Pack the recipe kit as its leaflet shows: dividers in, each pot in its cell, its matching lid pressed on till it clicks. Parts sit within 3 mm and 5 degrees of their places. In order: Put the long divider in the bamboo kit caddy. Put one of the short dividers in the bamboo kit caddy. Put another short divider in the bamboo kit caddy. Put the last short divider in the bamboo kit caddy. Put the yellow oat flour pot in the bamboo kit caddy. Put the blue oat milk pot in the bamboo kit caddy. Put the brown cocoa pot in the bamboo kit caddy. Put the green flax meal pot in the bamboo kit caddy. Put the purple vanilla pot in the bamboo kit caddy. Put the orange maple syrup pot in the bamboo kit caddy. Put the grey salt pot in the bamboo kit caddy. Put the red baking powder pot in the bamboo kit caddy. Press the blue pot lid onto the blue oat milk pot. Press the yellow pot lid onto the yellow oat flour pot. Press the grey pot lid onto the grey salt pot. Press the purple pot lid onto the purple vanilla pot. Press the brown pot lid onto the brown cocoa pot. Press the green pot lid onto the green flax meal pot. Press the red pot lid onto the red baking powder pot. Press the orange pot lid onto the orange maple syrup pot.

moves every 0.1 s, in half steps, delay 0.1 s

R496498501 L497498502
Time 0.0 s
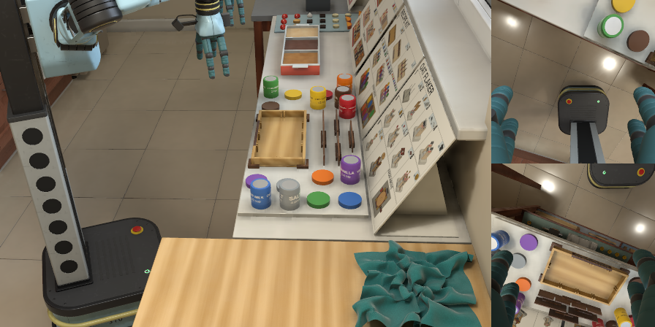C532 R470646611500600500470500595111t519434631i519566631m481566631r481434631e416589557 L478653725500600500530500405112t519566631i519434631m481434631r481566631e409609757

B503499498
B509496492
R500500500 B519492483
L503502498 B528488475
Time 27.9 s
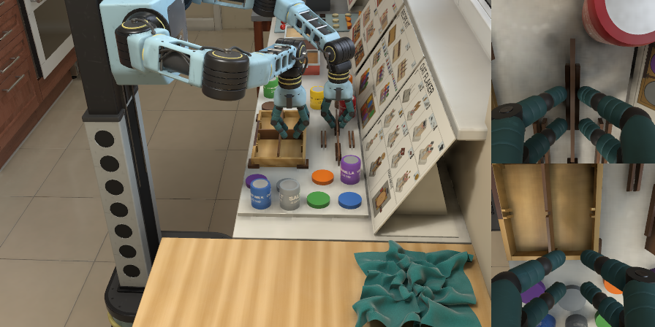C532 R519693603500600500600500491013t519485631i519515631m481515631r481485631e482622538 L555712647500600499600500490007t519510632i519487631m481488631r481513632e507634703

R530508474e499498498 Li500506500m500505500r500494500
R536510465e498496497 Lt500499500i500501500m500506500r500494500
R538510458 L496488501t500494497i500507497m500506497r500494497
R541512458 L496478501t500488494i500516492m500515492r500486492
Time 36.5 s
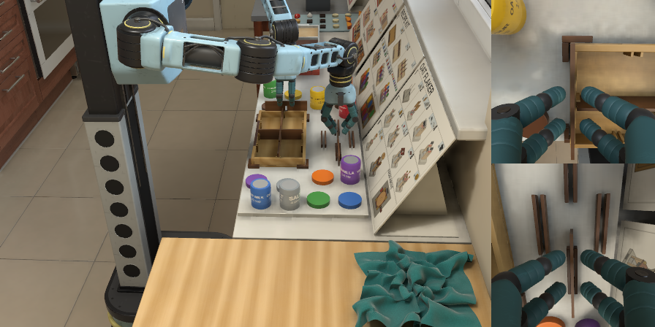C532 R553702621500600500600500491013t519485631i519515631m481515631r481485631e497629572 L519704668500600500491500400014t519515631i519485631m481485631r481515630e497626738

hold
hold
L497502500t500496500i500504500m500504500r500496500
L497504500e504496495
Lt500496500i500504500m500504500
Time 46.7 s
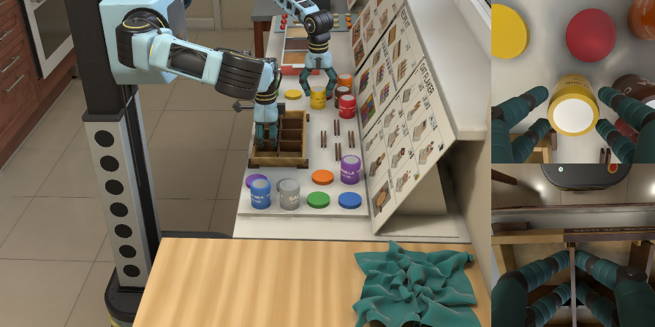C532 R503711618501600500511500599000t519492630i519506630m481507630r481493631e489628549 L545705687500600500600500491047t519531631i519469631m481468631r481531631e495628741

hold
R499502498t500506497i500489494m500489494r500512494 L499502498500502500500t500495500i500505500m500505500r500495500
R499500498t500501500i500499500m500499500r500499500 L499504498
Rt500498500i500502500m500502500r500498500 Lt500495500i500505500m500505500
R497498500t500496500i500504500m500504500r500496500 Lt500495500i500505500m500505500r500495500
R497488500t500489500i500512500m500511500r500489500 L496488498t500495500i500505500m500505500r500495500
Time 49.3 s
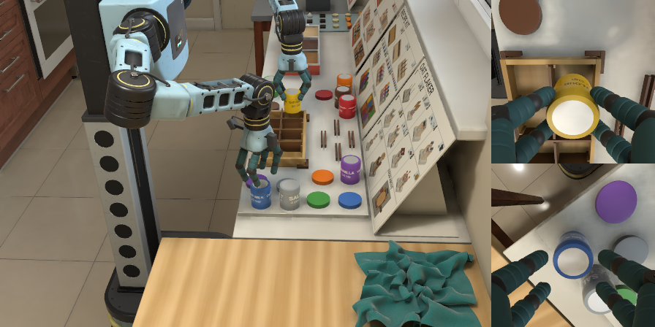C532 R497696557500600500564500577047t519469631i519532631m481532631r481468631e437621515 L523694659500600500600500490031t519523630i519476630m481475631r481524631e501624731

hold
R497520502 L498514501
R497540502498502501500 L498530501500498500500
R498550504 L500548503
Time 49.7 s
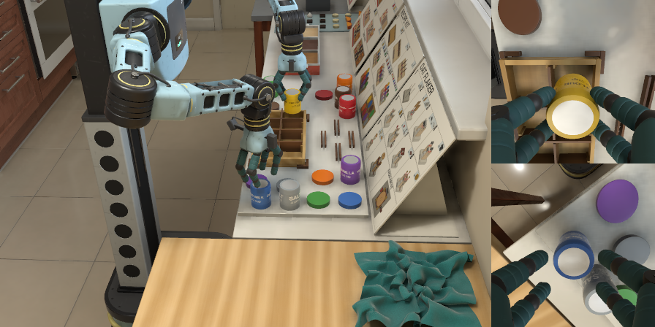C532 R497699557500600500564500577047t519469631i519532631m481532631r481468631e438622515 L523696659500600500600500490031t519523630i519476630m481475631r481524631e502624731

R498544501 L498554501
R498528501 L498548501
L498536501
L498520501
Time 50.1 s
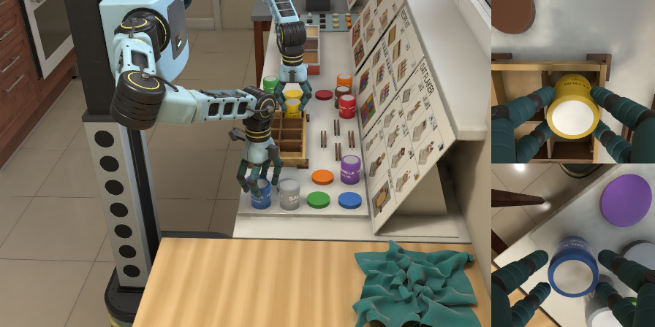C532 R498705557499600499565501576047t519469631i519532631m481532631r481468631e440623515 L523703659499600500600501491031t519523630i519476630m481475631r481524631e502627730

hold
hold
L498504501
hold
hold
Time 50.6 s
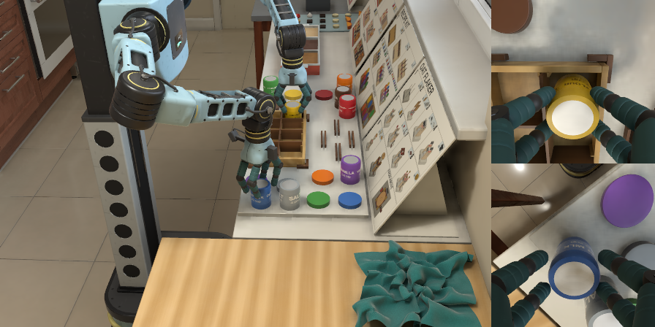C532 R497705557500600499565501576047t519469631i519532631m481532631r481468631e440623515 L523704659500600500600500491031t519523630i519476630m481475631r481524630e502629730

hold
hold
R499498506
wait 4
R500502500502500499500t500505500i500495500m500495500r500505500 L498502501t500493498i500512497m500512497r500488497
R500504500 L498500501t500499500i500500499m500499500r500499500
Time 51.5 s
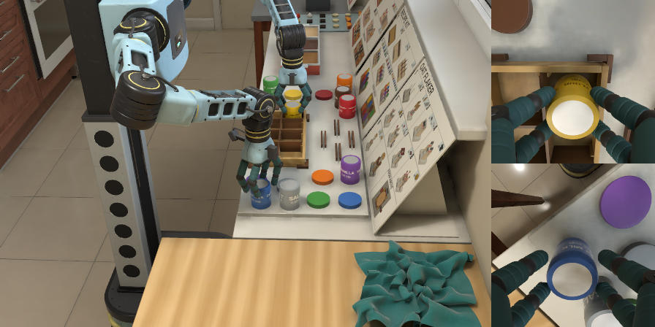C532 R497705558500600499565501576047t519469631i519532631m481532631r481468631e441623515 L523704659500600500600500491031t519523630i519476630m481475631r481524630e502629730

Rt500505500i500495500m500495500r500505500 Lt500502500i500498500m500498500r500502500
R498500501t500505500i500495500m500495500r500505500 L498498501t500504500i500496500m500496500r500504500
R498488501t500501500i500495500m500495500r500506500 L497488502t500506500i500495500m500495500r500506500
R499472506t500501500i500499500m500499500r500501500 L497472502t499506500i500495500m500495500r500506500
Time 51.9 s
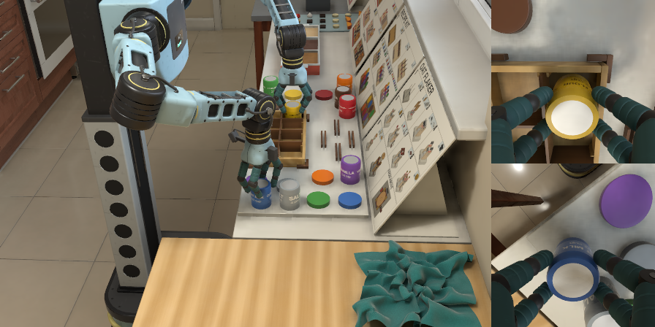C532 R498705558500600500565500576036t519474631i519527631m481527631r481473631e440623515 L523704659500600500600500491037t519526630i519473630m481472631r481527631e502629730

R504452522500508500500t500507498i500491498m500490497r500510497 L500448503m500497500r500504500
R510440543500520500500t500514496i500482495m500481494r500519494 L508430507t500502501i500499501
R519442574500530500500t500517494i500475491m500474490r500526490 L533432523t500501501
R526454599500536500500e590482521 L559448540
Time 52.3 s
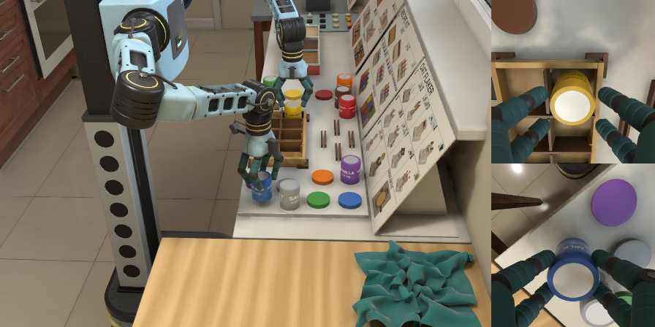C532 R499698561500600500569500572032t519476631i519524631m481526631r481475631e443621515 L524696659500600500600500491047t519532631i519468631m481468631r481532631e501624732

R531470618500538500500e612482537 L584476556
R534482625500538500500e625484550 L598496563
R534490628500538500500e624488561 L603510570
R534492628502538499500e618492570 L604516568
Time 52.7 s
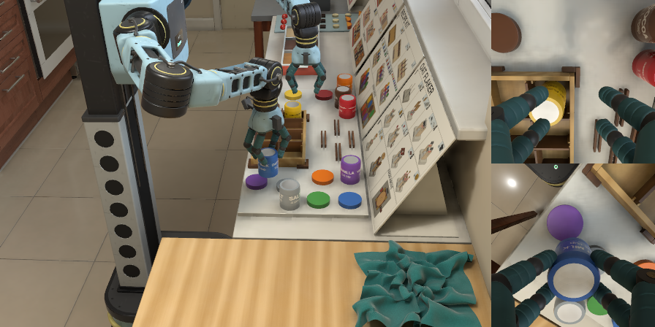C532 R504693580500600499583501555030t519477630i519524631m481525631r481476631e462619523 L538692668499600500600501491047t519532631i519469631m481468631r481532631e500623733

R532494629502540499500e612498582 L604518568
R532494629502540499500e603500587 L603518567
R532494629502540499500e595504596 L593516564
R534494628502540499500e585504599 L580512554502500496500
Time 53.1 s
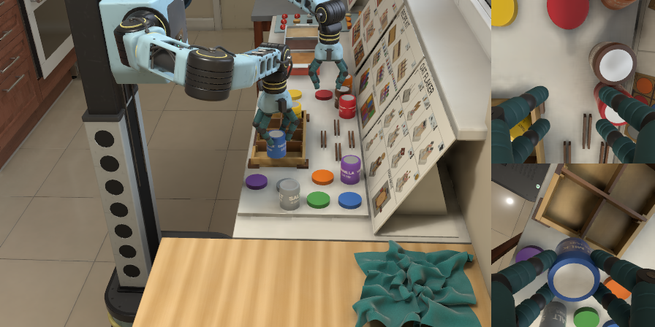C532 R509693598500600499593501538030t519477630i519524631m481525631r481476631e476618533 L553695678499600499600501491047t519532631i519469631m481468631r481532631e501624732

R534494628502540499500e575506606 L552508538
R534492628503538498500e566508611 L526504518
R534494628503538498500e557512613
R533496627503538498500e547510616
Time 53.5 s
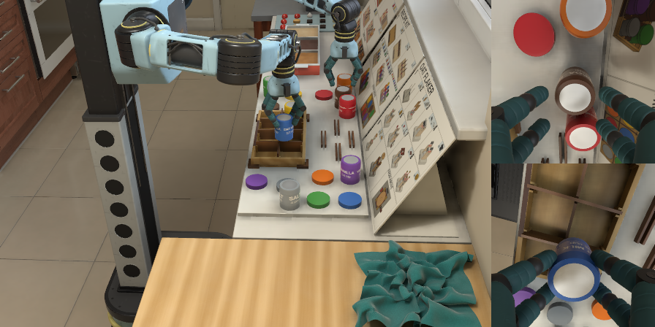C532 R515692619499600499599501516030t519477630i519524631m481525631r481476631e490619550 L564696685499600500600501491047t519532631i519469631m481468631r481532631e503626728

R530504613502536499500
R524512593502530499500
R515512559502520499500
R508506529
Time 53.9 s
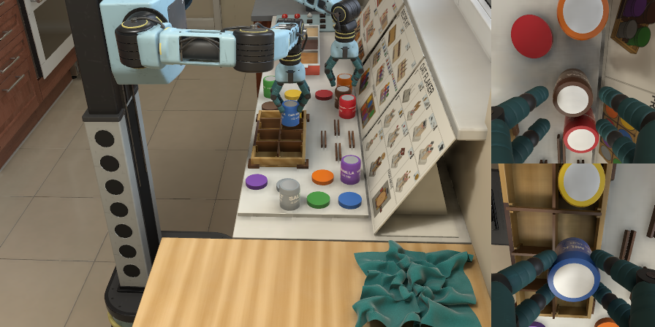C532 R521692639499600499600501496030t519477630i519524631m481525631r481476631e497621568 L564697685500600500600500491047t519532631i519469631m481468631r481532631e503626728

R502502509
hold
hold
hold
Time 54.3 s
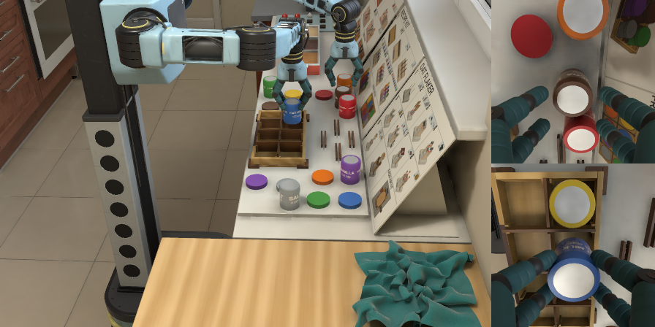C532 R522693643499600500600501491030t519477630i519524631m481525631r481476631e497622572 L564697685500600500600500491047t519532631i519469631m481468631r481532631e503626728

R499498498502500499500
R498500497 L497502500
R498512497t499513496i501476490r501524491 L496518498
R498528494500502497500 L496536498
R498544494 L498546497
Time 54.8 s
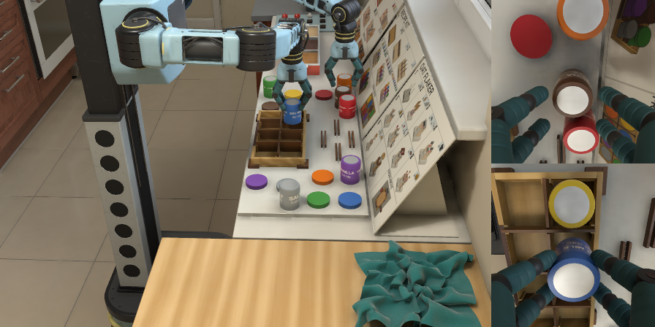C532 R522695642500600501600500491030t519477630i519524631m481525631r481476631e497623572 L564698685500600500600500491047t519532631i519469631m481468631r481532631e503627728

R498552497 L499542498
R498548497500500500500 L499528498
R497534500
R496520498
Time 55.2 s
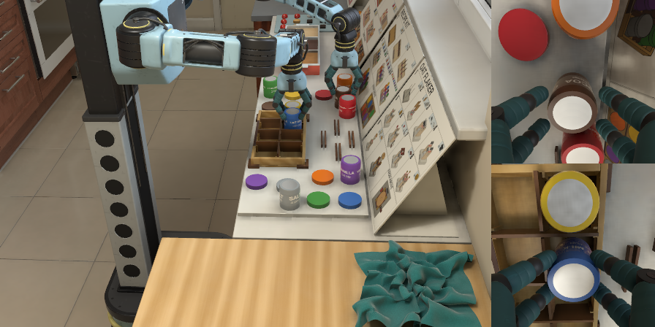C532 R522703642500600500600500490030t519477630i519524631m481525631r481476631e497627572 L564705685500600500600500491047t519532631i519469631m481468631r481532631e503630727

hold
hold
hold
R499500498t500510497i501482494m501481494r501518494 L497502500498500501500t500495500i500505500m500505501r500495501
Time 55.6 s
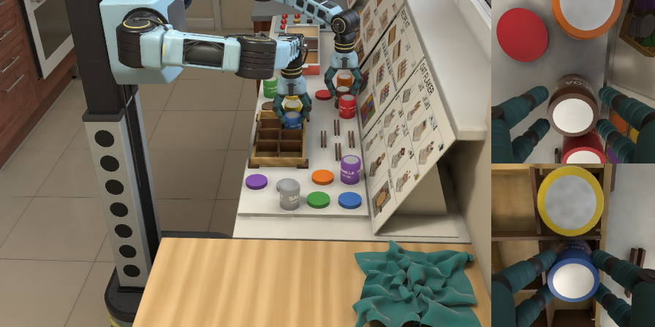C532 R522704642501600500600499491030t519477630i519524630m481525631r481476631e497628573 L564705685500600500600500491047t519532631i519469631m481468631r481532631e503630727

R499498498t500504499i500494498m500494498r500506498 L496504498
Rt500499500i500501500m500501500r500499500 L496504498t500495500i500505500m500505500r500495500
R499496498t500497500i500503500m500503500r500497500 L498500497t500495500i500506500m500505500r500494500
R498486497t500495500i500505500m500505500r500496500 L499488498t500495500i500506500m500506500r500494500
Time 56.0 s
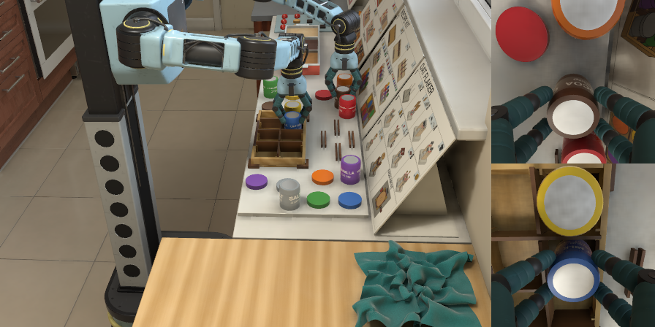C532 R522704642500600500600500491035t519475630i519526631m481527631r481473631e497628573 L564706685500600499600500491037t519526631i519474631m481473631r481527631e503630727

R498472497t499493500i500506500m500506500r500495500 L497470500t500499499i500502499m500502499r500498499
R501450489m500504500e500470487 L496444498t500493498i500512497m500511497r500489497
R508434478m500502500 L496418498t500487496i500521493m500520493r500480493
R528434445 L492396493t500483495i500526490m500526491r500475491
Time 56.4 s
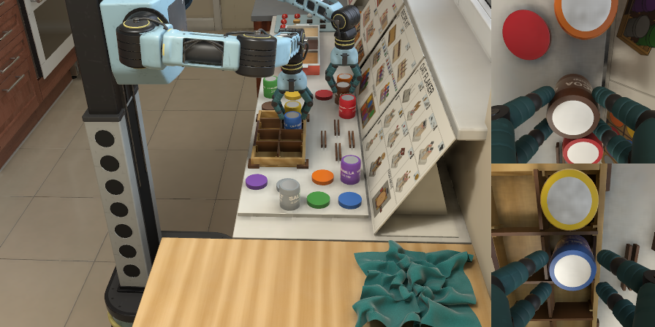C532 R522699641501600500600499491046t518469630i519531631m481532631r481469631e497626571 L564700685500600499600500491033t519525631i519475631m481474631r481526631e503628728

R545446412 L489384486t500485495r500475491
R560472385 L474394467m500524491
R566492373t500500501 L459414444
R569506370e476502437 L439448421e506472488
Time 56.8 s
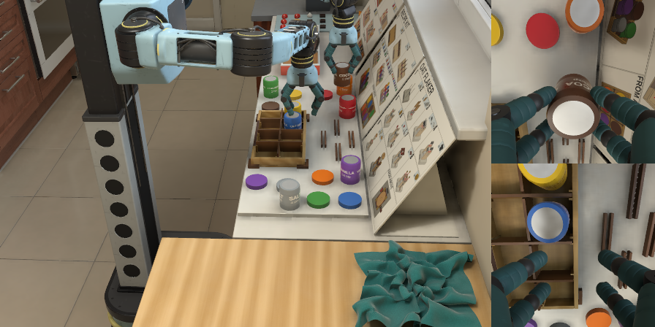C532 R531691625501600501600500491047t518468631i519532631m481532631r481468631e494621559 L561681680500600499600499491031t519524630i519476631m481476631r481525631e502620730

R570512369e477500444 L426474405
R569514370 L419490396
R569514370 L418498391
R570514369 L418498391
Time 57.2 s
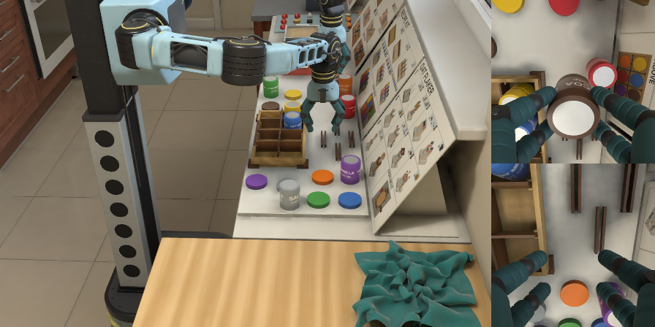C532 R542693606500600501600500491047t518468631i519532631m481532631r481468631e491621552 L551678667500600500600500491031t519524630i519476631m481476631r481525631e503618728

R567514372 L418500391e520494444
R560512385 L416500393
R549510406 L418500394
R530506441 L418502394
